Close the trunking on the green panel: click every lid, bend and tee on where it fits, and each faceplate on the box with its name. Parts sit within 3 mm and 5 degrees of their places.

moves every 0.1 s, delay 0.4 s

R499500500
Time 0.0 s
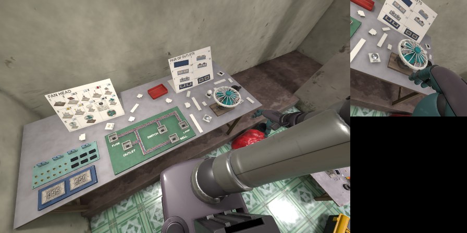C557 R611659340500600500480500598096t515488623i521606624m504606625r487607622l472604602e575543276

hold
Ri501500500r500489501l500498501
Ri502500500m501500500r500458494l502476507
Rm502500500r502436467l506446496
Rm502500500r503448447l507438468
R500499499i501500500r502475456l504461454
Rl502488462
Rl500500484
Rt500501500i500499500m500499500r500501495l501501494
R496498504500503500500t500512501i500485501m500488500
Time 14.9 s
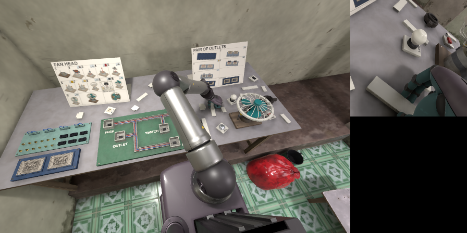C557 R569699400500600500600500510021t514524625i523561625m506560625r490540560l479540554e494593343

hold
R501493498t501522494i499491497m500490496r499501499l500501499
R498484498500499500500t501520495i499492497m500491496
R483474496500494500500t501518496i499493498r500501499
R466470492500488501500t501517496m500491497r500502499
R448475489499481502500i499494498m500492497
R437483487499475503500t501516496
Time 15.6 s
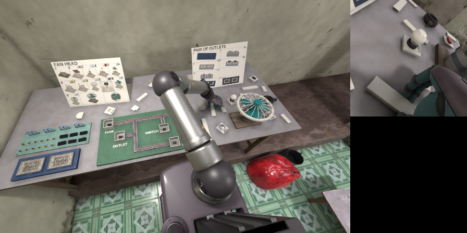C557 R569698400500600500600500510021t514524624i523561625m506560625r490541557l478541551e494593343

R431490486499472503500
R430494486499470504500
R430496486498469504500
R431496486497468504500t501515497
R431496487497468504500
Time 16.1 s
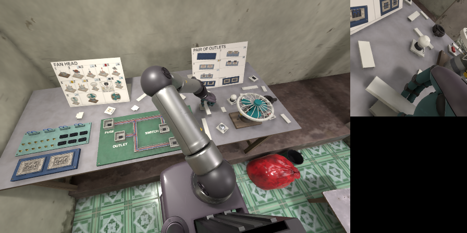C557 R555689397498600499596502528022t514524625i523561625m507560626r490543556l478541551e488581333

R431496487497468503500
R432496487497467503500
R432496487497467503500
R432496487497467503500
R432496487496468503500
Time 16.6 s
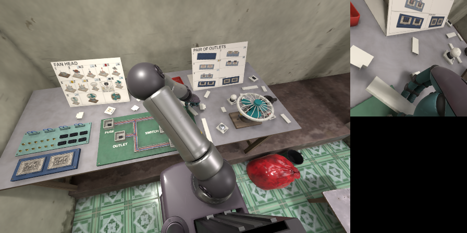C557 R524687391494600494572508569022t514524625i523561625m507560626r490543556l478541551e483569320

R431496487496468502500
R430496487496469502500
R429496487496469501500
R429497487496470501500
R430499487497472501500
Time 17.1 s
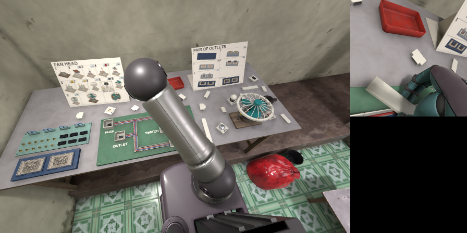C557 R495686386496599486534514593022t514524625i523561625m507560626r490543556l478541551e486561313

R435502487497475501500
R451508490498482501500
R469512493
R485511496499495501500
hold
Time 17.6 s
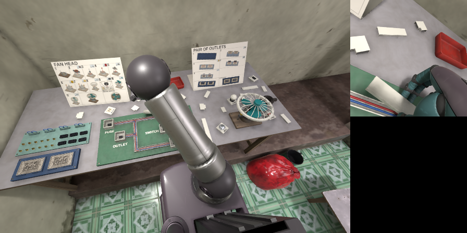C557 R467685380502598481492520598022t514524625i523561625m507560626r490543556l478541551e488559312

hold
hold
Ri500495499
hold
R502499498t502521494i499492497m499489494
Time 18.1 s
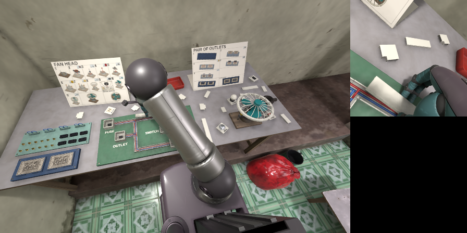C557 R456689378504598479480521596022t514524625i523561625m507560626r490543556l478541551e486562314

R503499496500498500500t502524493i498490496m499487493
R504499494500496500500
R505499493501494500500m499488494
R505501494i499491497
R504505496500497500500
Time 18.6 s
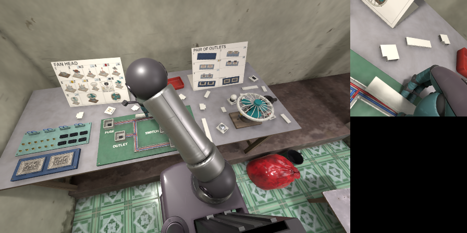C557 R456689378504598479479521595021t514524625i523561625m507560625r490543556l478541551e486562315

R502507498
R501507499
R501505499
R501503498
R501502497501500501500
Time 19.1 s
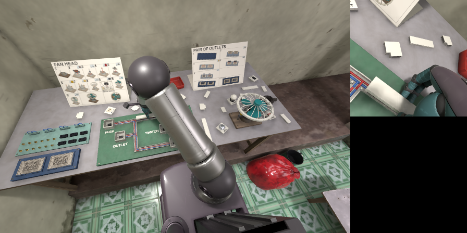C557 R457690376505598480474521594021t514524625i523561625m506560625r490543556l478541551e487561315

R502501495502500501500
R502501494506500501500
R502501494511500502500
R502502494515500503500
R502502495515500503500
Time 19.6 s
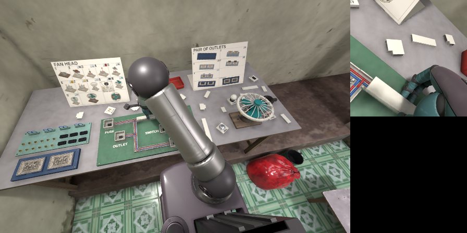C557 R457692376505598480473521594021t514524625i523561625m506560625r490543556l478541551e487562316

R502502497512500503500
R502502498
R502502499
R501501500
hold
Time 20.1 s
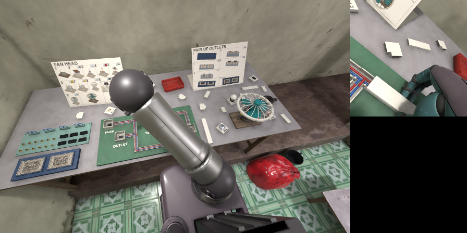C557 R457693375502600494473507596021t514524625i523561625m506560625r490543556l478541551e478564307

hold
R501502499t504537486i498484494m499481491r500499501
R501504499t508552471i496475488m498474484l500500501
R501507499t508554468i496474487m496473483
R500511499t507556467i495474487m494472483r500501500l500501500
R501515499t508555468r500501499l500500499
